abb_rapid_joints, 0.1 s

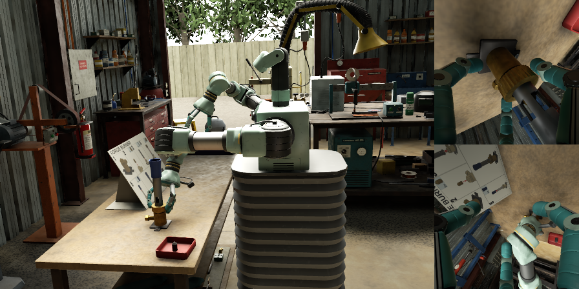R joints 110 67 -75 137 -120 105 86, 416 -252 325, 51 18 -84, -63 75 -22, 80, tips 0 -48 147, 41 24 146, -42 24 146. L joints 90 -4 -111 83 -145 127 174, 493 29 68, 18 54 -82, -69 66 29, 73, tips 0 45 147, 39 -22 146, -39 -23 147. Torso joints 406. Base. Camera 22 1475 653, 16 -96 -22, -99 -15 -5
T_ROB_R: MoveAbsJ [110.0,66.6,-75.4,137.0,-119.7,104.7,86.3], vmax, fine, tool0;
T_ROB_R: g_MoveTo 80.0;
T_ROB_R: Set_thumb [0.0,-47.9,146.6];
T_ROB_R: Set_index [41.4,24.0,146.5];
T_ROB_R: Set_middle [-41.6,24.2,146.3];
T_ROB_L: MoveAbsJ [90.4,-4.3,-111.0,83.1,-144.7,127.3,174.3], vmax, fine, tool0;
T_ROB_L: g_MoveTo 73.1;
T_ROB_L: Set_thumb [0.0,44.6,147.0];
T_ROB_L: Set_index [38.6,-22.1,146.4];
T_ROB_L: Set_middle [-38.6,-22.5,146.8];
Set_torso [406.1];
Set_base [0.0,0.0,0.0];

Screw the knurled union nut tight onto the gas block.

T_ROB_R: MoveAbsJ [110.0,66.6,-75.4,136.9,-119.7,104.6,86.2], vmax, fine, tool0;
T_ROB_R: g_MoveTo 80.3;
T_ROB_R: Set_index [41.4,23.6,146.6];
T_ROB_R: Set_middle [-41.8,24.4,146.3];
T_ROB_L: MoveAbsJ [90.3,-4.3,-111.0,83.2,-144.8,127.2,174.1], vmax, fine, tool0;
T_ROB_L: g_MoveTo 69.8;
T_ROB_L: Set_thumb [0.0,41.6,147.0];
T_ROB_L: Set_index [36.1,-21.1,146.4];
T_ROB_L: Set_middle [-36.1,-20.5,146.8];
Set_base [0.1,-0.1,0.0];
